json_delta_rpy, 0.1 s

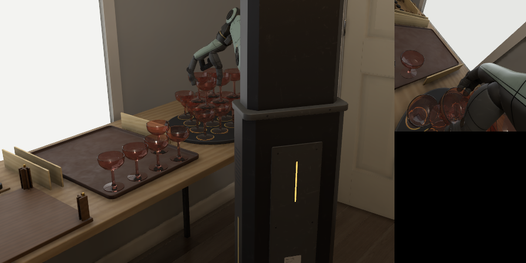R 609 42 1006, 0 0 -100, 50 86 0, 78, tips 19 5 149, 31 102 150, 8 102 150, -13 51 67. Camera -1223 453 1509, 92 -19 -35, -21 -98 -3

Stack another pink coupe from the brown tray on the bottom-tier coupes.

{"arm": {"position": {"x": -0.3, "y": -0.6, "z": 0.7}, "grip": 0.70, "thumb": {"thumb_x": -0.1, "thumb_y": -2.0, "thumb_z": -0.1}, "index": {"index_x": 0.1, "index_y": 2.7, "index_z": 0.0}, "middle": {"middle_x": 0.0, "middle_y": 2.3, "middle_z": 0.1}}}
